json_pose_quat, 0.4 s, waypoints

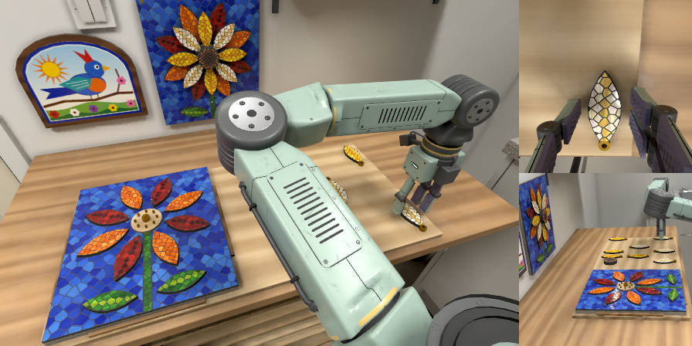R 543 -271 38, 0 0 -100, 0 -100 0, 52. Base. Camera 243 180 485, 72 -24 -65, -31 -95 1
{"arm": {"position": [0.543, -0.271, 0.038], "rotation": [0.001, 1.000, -0.001, 0.000], "gripper": 0.052}, "base": [0.000, 0.000, 0.000]}

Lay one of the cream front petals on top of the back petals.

{"arm": {"position": [0.543, -0.270, 0.032]}}
